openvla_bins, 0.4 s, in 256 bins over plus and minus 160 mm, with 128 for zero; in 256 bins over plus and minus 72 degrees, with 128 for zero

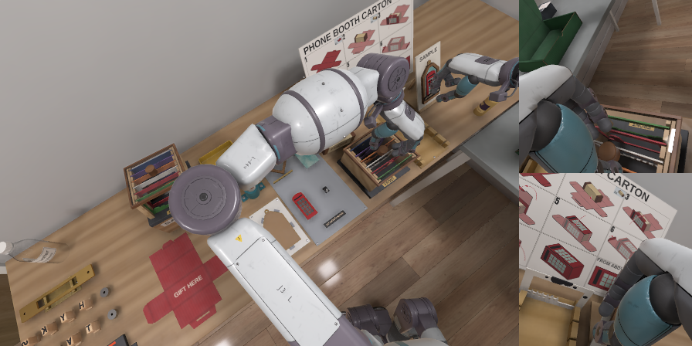R 540 -241 731, 1 28 96, -36 -90 26, 0, tips 22 44 153, 24 73 155, 9 55 92. L 365 -74 702, 0 41 91, -97 -23 11, 40, tips 21 -28 153, 29 -89 154, 6 -88 154. Base. Camera 790, -10 -38 -92

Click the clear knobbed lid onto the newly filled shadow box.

128 128 128 128 128 128 0 128 128 128 128 128 128 128 128 128 109 140 76 128 128 128 87 128 128 128 128 129 128 128 129 128 128 128 128
